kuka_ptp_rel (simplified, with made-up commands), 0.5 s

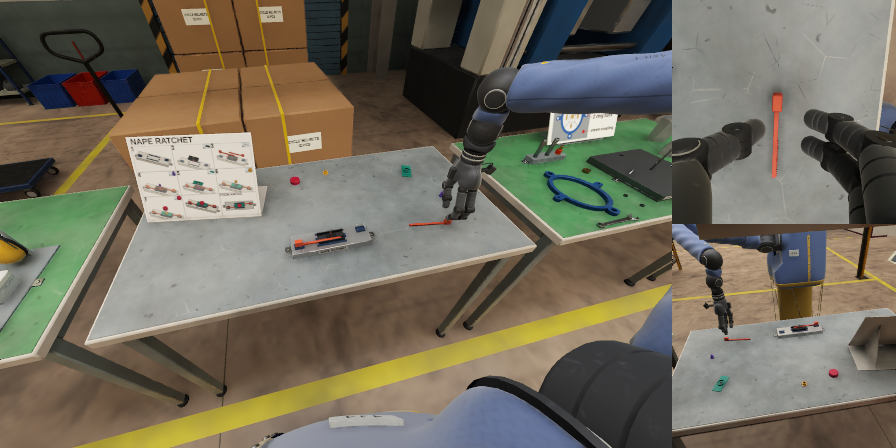R joints 129 66 -137 113 -75 11 -40, 632 -519 78, -3 1 -100, -99 15 3, 37, tips 0 -31 177, 15 29 178, -15 29 178. Torso joints 653. Base. Camera 134 -26 620, 68 -15 -72, -22 -98 -1

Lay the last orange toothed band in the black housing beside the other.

PTP_REL {A1 -1.98, A2 1.43, A3 0.06, A4 -1.39, A5 0.77, A6 -1.58, A7 -1.97}
